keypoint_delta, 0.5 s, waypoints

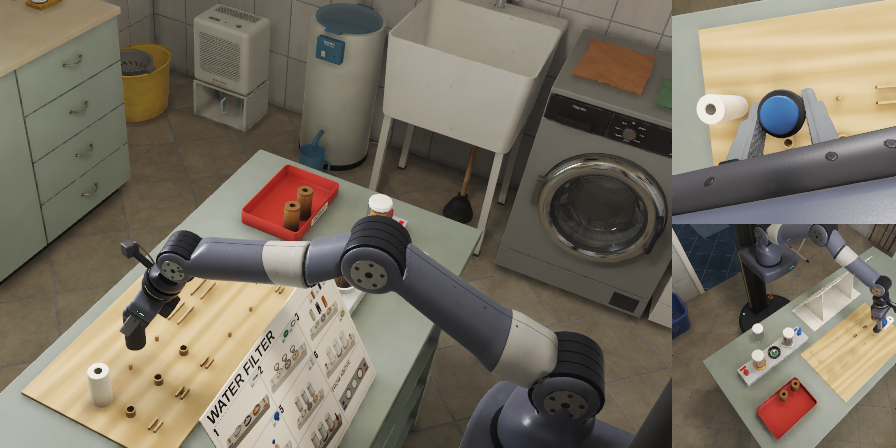R -268 1060 955, -45 88 13, 27 0 96, 37. Base. Camera 1198, 7 64 77, 99 -10 0

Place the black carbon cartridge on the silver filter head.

R638410599522504558512504484 B500500500
